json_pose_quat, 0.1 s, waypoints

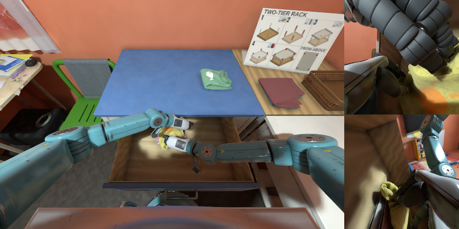R 431 12 680, 56 28 -78, 12 90 41, 1, tips 17 40 124, 21 55 124, 4 56 124. L 527 -64 681, 56 -21 -80, 28 96 -5, 25, tips 15 -27 124, 21 -67 126, 4 -66 125. Base. Head 0 55. Camera 172 0 1275, 57 0 -82, 0 -100 0
{"right": {"position": [0.431, 0.012, 0.680], "rotation": [0.276, 0.121, 0.935, 0.185], "gripper": 0.001, "thumb": [0.017, 0.040, 0.124], "index": [0.021, 0.055, 0.124], "middle": [0.004, 0.056, 0.124]}, "left": {"position": [0.527, -0.064, 0.681], "rotation": [0.306, 0.128, 0.941, -0.070], "gripper": 0.025, "thumb": [0.015, -0.027, 0.124], "index": [0.021, -0.067, 0.126], "middle": [0.004, -0.066, 0.125]}, "base": [0.000, 0.000, 0.000], "head": [-0.001, 0.959]}

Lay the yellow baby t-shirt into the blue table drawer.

{"right": {"position": [0.431, 0.013, 0.681], "rotation": [0.276, 0.119, 0.936, 0.184], "gripper": 0.000, "thumb": [0.017, 0.055, 0.118], "index": [0.020, 0.046, 0.121], "middle": [0.004, 0.052, 0.123]}, "left": {"position": [0.500, -0.067, 0.717], "rotation": [0.270, 0.134, 0.953, 0.005], "gripper": 0.026, "thumb": [0.015, -0.026, 0.125], "index": [0.022, -0.067, 0.125], "middle": [0.004, -0.067, 0.125]}, "head": [-0.015, 0.956]}
